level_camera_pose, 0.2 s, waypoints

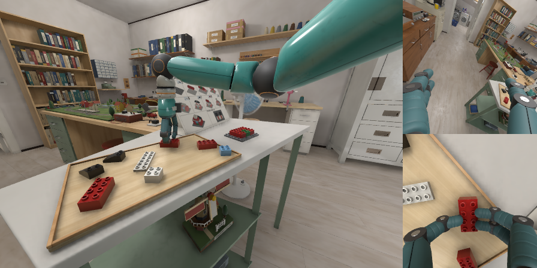R -112 177 442, -1 100 1, 3 -1 100, 18, tips 0 -20 129, 12 16 130, -12 16 130. L -332 -175 -351, -66 37 65, 54 -37 76, 126, tips 0 75 145, 12 -74 147, -12 -74 147. Base. Head -45 19. Camera 204, 0 32 95, 100 0 0
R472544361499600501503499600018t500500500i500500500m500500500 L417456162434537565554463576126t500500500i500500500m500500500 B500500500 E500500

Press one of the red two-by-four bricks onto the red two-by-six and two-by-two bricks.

R472544361499600501503499600003t500510494i500491496m500491496
